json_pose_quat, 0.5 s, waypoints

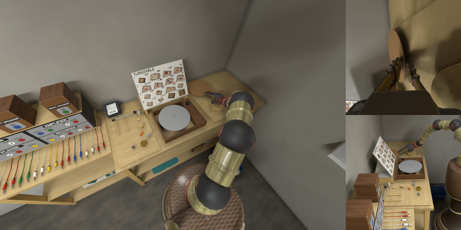R 716 -506 41, 91 8 -41, -41 -4 -91, 18. Base. Camera 45 154 900, 54 -24 -81, -41 -91 0
{"arm": {"position": [0.716, -0.506, 0.041], "rotation": [0.399, -0.621, 0.567, -0.365], "gripper": 0.018}, "base": [0.000, 0.000, 0.000]}

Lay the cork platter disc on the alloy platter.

{"arm": {"position": [0.716, -0.505, 0.041], "rotation": [0.402, -0.619, 0.567, -0.365], "gripper": 0.000}}
